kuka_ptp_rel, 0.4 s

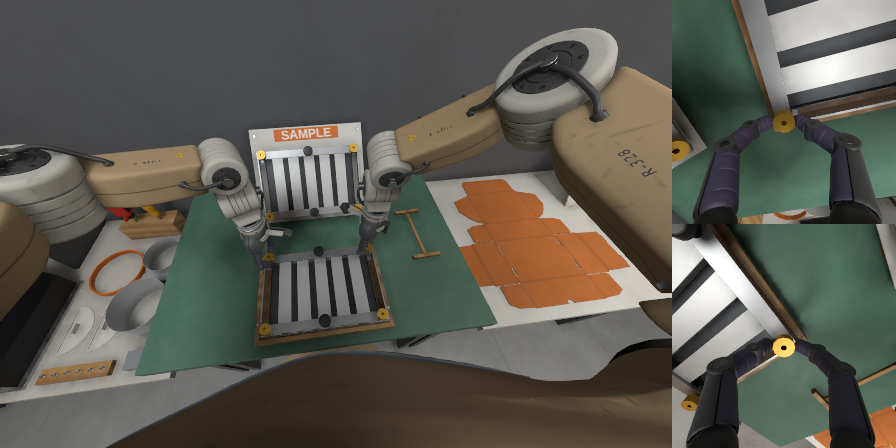R joints 100 4 -133 88 -48 10 -147, 397 -142 56, 0 0 -100, 77 -63 0, 24, tips 0 -21 147, 0 20 147. L joints 83 10 -103 79 -75 -4 146, 401 134 56, 0 0 -100, -98 21 0, 23, tips 0 20 146, 0 -19 147. Torso joints 606. Base. Camera 90 -9 606, 58 -8 -81, -14 -99 0

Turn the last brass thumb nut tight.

R: PTP_REL {A1 -3.84, A2 2.99, A3 7.95, A4 -1.26, A5 -7.86, A6 -3.51, A7 34.59}
R: GRIP(5.3)
R: SET_thumb({thumb_x 0.0, thumb_y 10.6, thumb_z -2.6})
R: SET_index({index_x 0.0, index_y -7.4, index_z -4.1})
L: PTP_REL {A1 4.00, A2 -0.74, A3 -6.87, A4 2.24, A5 5.36, A6 4.10, A7 -35.54}
L: GRIP(4.5)
L: SET_thumb({thumb_x 0.0, thumb_y -16.5, thumb_z -6.3})
L: SET_index({index_x 0.0, index_y 21.8, index_z -10.5})
SET_torso({t1 -1.1})
